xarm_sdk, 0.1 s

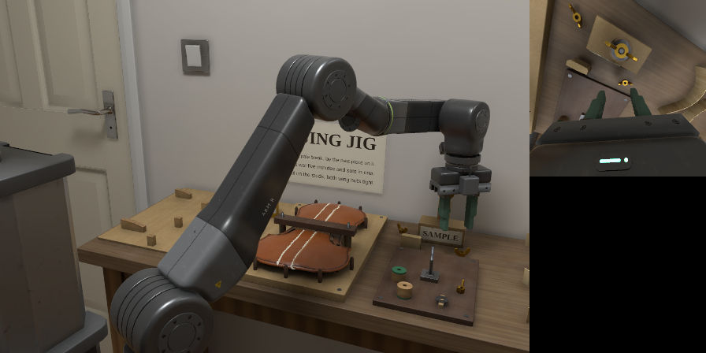R 642 -309 71, -2 -3 -100, 62 -79 1, 45. Base. Camera -416 -460 507, 82 48 -31, 50 -86 -1
arm.set_servo_cartesian([642.2, -308.6, 70.8, 179.4, 1.8, 38.2])
arm.set_gripper_position(347)
base.move(0.0, 0.0, 0.0)

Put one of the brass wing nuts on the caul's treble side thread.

arm.set_servo_cartesian([650.2, -325.9, 47.6, 179.9, -0.2, 32.8])
